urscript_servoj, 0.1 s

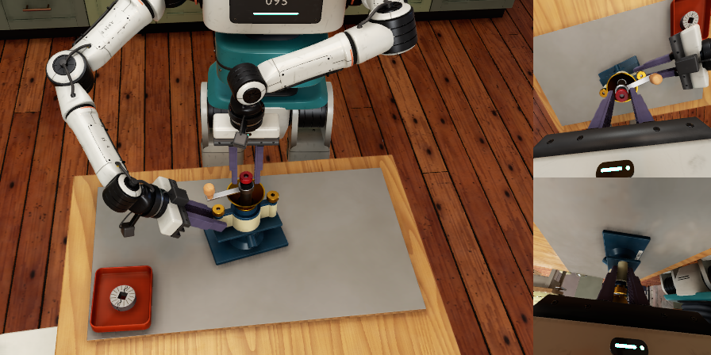R joints 66 45 -86 73 -51 70 -95, 464 -134 105, -22 72 -66, -96 -30 0, 22. L joints 107 -3 -106 76 -69 79 74, 445 -71 235, 0 0 -100, 0 -100 0, 36. Torso joints 387. Base. Camera 1342 -95 1254, -66 5 -75, 4 100 3
servoj([1.1517, 0.7803, -1.4943, 1.2804, -0.8988, 1.2162, -1.6528]) # right
rq_move(210) # right
servoj([1.8668, -0.0444, -1.8495, 1.3278, -1.2043, 1.3736, 1.2933]) # left
rq_move(182) # left
set_torso([0.387])
set_base([0.000, 0.000, 0.0000])

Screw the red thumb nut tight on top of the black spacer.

servoj([1.1525, 0.7802, -1.4942, 1.2789, -0.8982, 1.2173, -1.6515]) # right
rq_move(255) # right
servoj([1.8734, -0.0464, -1.8585, 1.3276, -1.1947, 1.3666, 1.4127]) # left
rq_move(254) # left
set_base([0.000, 0.000, 0.0002])
